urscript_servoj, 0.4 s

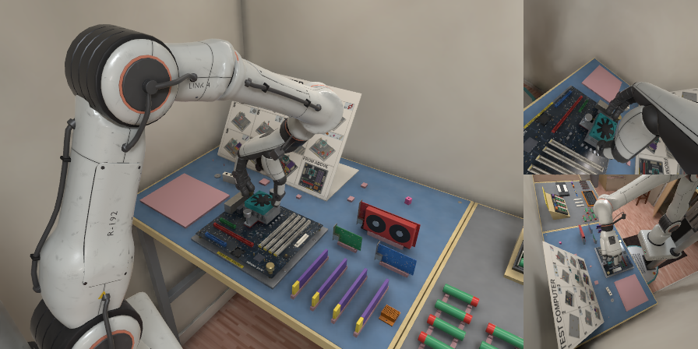R joints -8 17 103 17 83 -137, 519 201 92, 0 1 -100, -24 97 1, 65, tips 21 23 176, 34 110 178, 9 110 178, -14 57 91, -31 57 80. Torso joints 406. Base. Camera 65 -424 667, 49 67 -56, 79 -61 -4
servoj([-0.1429, 0.2963, 1.7968, 0.2886, 1.4440, -2.3950])
rq_move(133)
set_thumb([0.021, 0.023, 0.176])
set_index([0.034, 0.110, 0.178])
set_middle([0.009, 0.110, 0.178])
set_ring([-0.014, 0.057, 0.091])
set_little([-0.031, 0.057, 0.080])
set_torso([0.406])
set_base([0.000, 0.000, 0.0000])

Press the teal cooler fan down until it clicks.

servoj([-0.1435, 0.2866, 1.7860, 0.2752, 1.4661, -2.3864])
rq_move(132)
set_ring([-0.014, 0.057, 0.093])
set_little([-0.030, 0.056, 0.084])
set_base([0.000, 0.000, -0.0004])
